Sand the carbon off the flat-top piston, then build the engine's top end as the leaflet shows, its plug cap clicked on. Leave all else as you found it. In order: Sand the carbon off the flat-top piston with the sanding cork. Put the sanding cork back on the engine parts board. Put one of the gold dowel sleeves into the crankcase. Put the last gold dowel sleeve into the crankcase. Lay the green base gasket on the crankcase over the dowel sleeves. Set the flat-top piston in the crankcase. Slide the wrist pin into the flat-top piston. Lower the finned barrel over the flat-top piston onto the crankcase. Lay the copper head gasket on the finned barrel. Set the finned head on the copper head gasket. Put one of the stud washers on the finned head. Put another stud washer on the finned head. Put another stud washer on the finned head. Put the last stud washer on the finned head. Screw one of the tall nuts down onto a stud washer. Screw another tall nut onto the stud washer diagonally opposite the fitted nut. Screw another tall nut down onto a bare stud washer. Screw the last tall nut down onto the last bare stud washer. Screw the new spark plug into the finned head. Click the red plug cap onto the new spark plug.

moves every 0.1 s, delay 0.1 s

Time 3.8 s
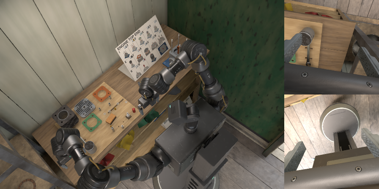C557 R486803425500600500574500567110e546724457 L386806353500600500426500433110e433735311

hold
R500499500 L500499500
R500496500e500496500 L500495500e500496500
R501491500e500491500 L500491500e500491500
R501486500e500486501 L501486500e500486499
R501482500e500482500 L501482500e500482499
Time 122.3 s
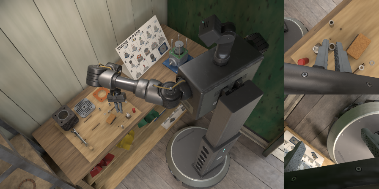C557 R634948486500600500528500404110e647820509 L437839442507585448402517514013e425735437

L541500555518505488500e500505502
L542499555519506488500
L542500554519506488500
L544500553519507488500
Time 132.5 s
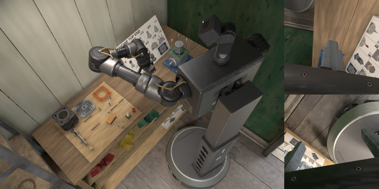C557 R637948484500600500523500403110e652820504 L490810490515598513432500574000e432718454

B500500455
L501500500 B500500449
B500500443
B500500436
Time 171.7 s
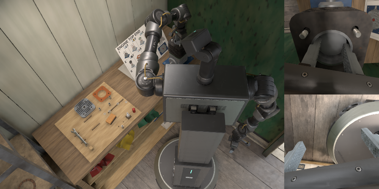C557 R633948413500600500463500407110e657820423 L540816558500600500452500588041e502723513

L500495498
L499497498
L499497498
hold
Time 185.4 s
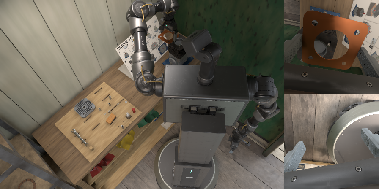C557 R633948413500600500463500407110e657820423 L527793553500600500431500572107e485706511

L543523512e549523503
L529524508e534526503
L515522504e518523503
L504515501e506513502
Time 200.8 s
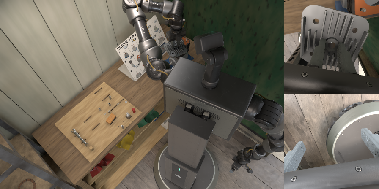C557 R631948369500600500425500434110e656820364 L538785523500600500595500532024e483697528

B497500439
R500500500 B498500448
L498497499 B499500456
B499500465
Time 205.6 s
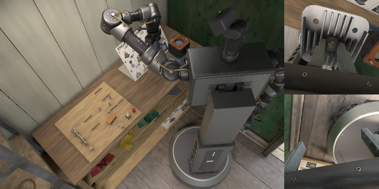C557 R662948452500600500477500403110e685820465 L496785522500600500557500582024e448698491

L503491501500496500500
L508484505500490500500
L521485515500481500500
L535494525500473500500
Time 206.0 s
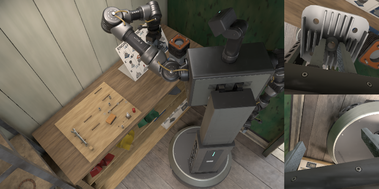C557 R662948452500600500477500403110e685820465 L500781525500600500545500589024e451695493

L545505532500467500500
L549511536500462500500e547500539
L548512536500460500500
L547511535500459500500
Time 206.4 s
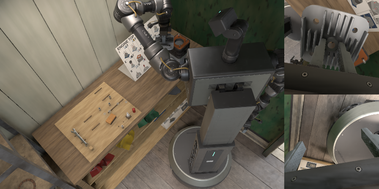C557 R662948452500600500477500403110e685820465 L518785540499600500495500600024e469695509

L547511534501460499500
L546512533501462499500
L540516529500468500500
L531519523500474500500
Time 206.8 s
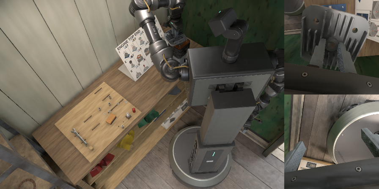C557 R662948452500600500477500403110e685820465 L536791554500600500446500584024e487702522

L517519513500482500500
L506516505501489500500
L500509500501495500500e502504502
hold
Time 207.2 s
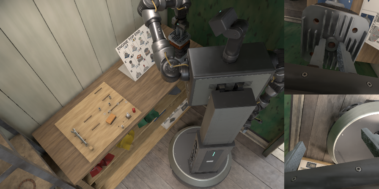C557 R662948452500600500477500403110e685820465 L540799558500600500431500572024e493707526

hold
hold
hold
L499498500
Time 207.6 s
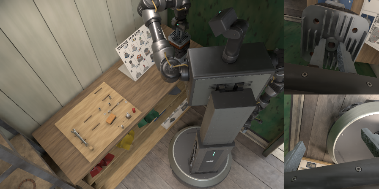C557 R662948452500600500477500403110e685820465 L541798558500600500431500572024e493707526

hold
L499499499
L499503499
L499507500
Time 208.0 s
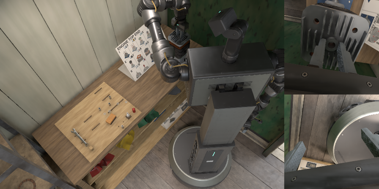C557 R662948452500600500477500403110e685820465 L540799558500600500431500572024e493708526

L499507500
L499507500
L500511499500500499500
L500517499
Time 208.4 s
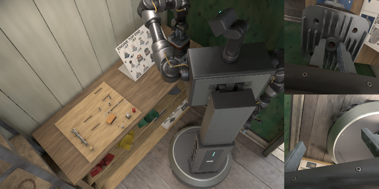C557 R662948452500600500477500403110e684820465 L540801558500600500431500572024e492709526

L500521499
L500523500
hold
hold
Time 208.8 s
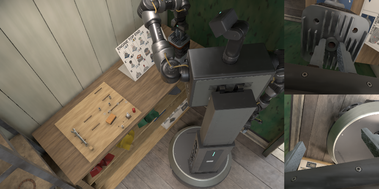C557 R662948452500600500477500403110e684820465 L540801558500600501431500572024e492710526

L499514499
L499506499
L500504499
L501503499
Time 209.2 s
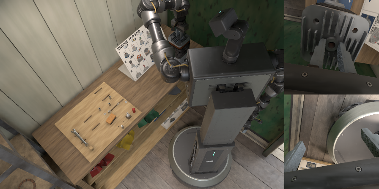C557 R662948452500600500477500403110e685820465 L540801558500600501431500572024e492709526

L502503499
hold
hold
L502499499
L503496499
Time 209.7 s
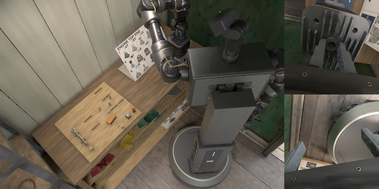C557 R662948452500600500477500403110e685820465 L540801558500600501431500572024e492709526

L502495499
L501495499
hold
hold
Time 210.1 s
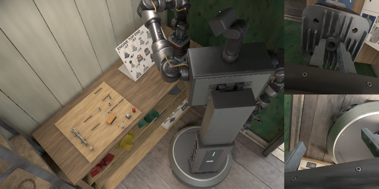C557 R662948452500600500477500403110e685820465 L541800557500600500431500572024e492709526

hold
L500502500
L501506500
L500510499
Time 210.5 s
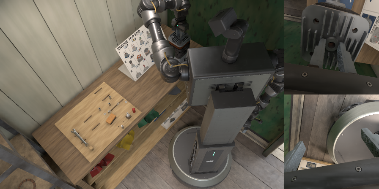C557 R662948452500600500477500403110e685820465 L541801558500600500431500572024e492710526

L500512499e502505502
L500512499
L501509500
L500504499
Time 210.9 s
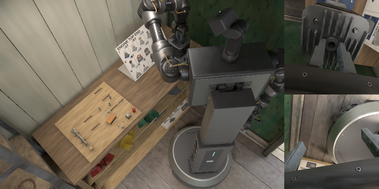C557 R662948452500600500477500403110e685820465 L541807558500600500431500572024e493713527

L500500499
hold
hold
L500499500500500500490
hold
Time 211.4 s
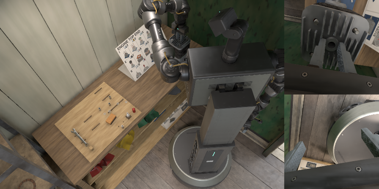C557 R662948452500600500477500403110e685820465 L541807558500600501431500572024e493713527

hold
hold
L500494499
L500483499
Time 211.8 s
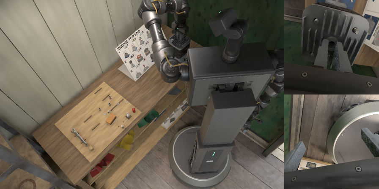C557 R662948452500600500477500403110e684820465 L541806557500600500431500572014e493712527

L498468499500502500500
L496453498500504500500
L488447494500506500500e489463483
L477448487500507500500e482455475
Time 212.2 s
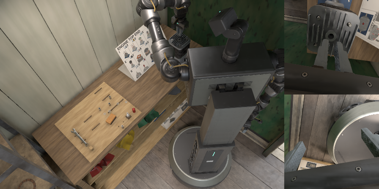C557 R662948452500600500477500403110e685820465 L539789557501600501434500575014e490701523

L464466479500507500500e470465473
L454492473500508500500e457486476
L448516470499508500500e450506480
L449529470499509500500e451518483
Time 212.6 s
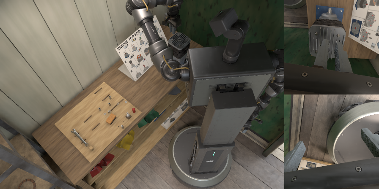C557 R662948452500600500477500403110e685820465 L522783546500600501443499582014e474693512

L453535471499509500500e453527485
L457537471500509501500
L458538469500509501500
L458540468500510500500
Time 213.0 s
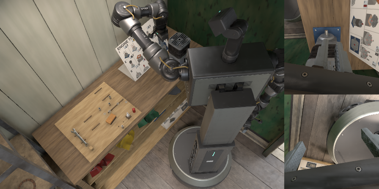C557 R662948452500600500477500403110e684820465 L504798533500600500454500589014e456705504

L458540469500510500500
L459540469500509500500
L459539468500509501500
L460539467500509501500e464537463
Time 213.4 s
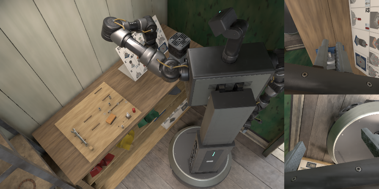C557 R662948452500600500477500403110e684820465 L488815519500600500467500594014e441718492

L461538466500510500500e467540458
L460537465500509500500e469539452
L459537464500509500500e472533448
Re500500500 L460537464500509500500e477529446
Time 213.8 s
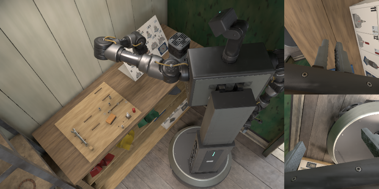C557 R662948452500600500477500403110e685820465 L474829506501600500478500598014e431730478

L460535463500509501500e481522445
L461533462501509501500e486516445
L461533461501508501500e490510447
L461532460500508500500
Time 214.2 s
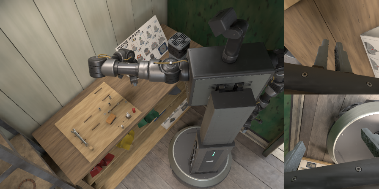C557 R662948452500600500477500403110e685820465 L456845488500600500492500600014e423741450

L462529461500507500500
L467526464500506500500
L474522471501505500500
L483517481500504500500
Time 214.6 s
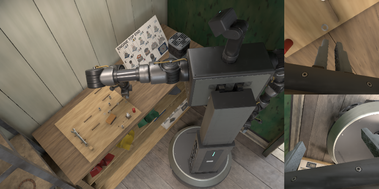C557 R662948452500600500477500403110e685820465 L443856473500600500501500600014e422741436

L492511490
L497505497
L500501499
hold
